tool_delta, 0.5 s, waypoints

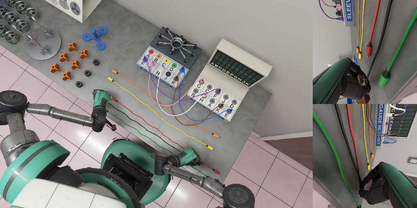R 192 1037 -57, 65 63 -43, 56 -1 83, 1, tips 14 36 124, 16 58 126, 7 44 64, -10 41 57, -21 40 52. L -312 1036 278, -64 63 43, -56 0 -83, 1, tips 15 -36 124, 15 -60 126, 7 -44 64, -10 -41 58, -21 -41 52. Base. Camera 1877, 0 98 22, 100 0 0

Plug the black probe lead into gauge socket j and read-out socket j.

R429550435501540503499t501511496i503485495m500501498r499502499l500501499 L446456410501538510499t500495499i501508498m500500501r500500500l501500500 B500500500
